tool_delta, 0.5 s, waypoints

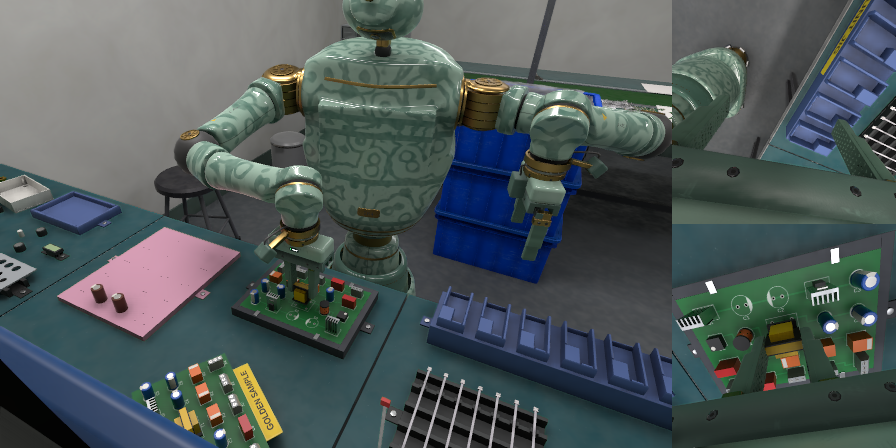R -56 524 588, 0 100 0, -90 0 43, 35. L 346 404 605, 0 100 1, -21 1 -98, 110. Base. Camera 574, 1 54 84, 100 -2 0

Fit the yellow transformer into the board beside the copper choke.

R500500516500500499495 L500500500 B500500500
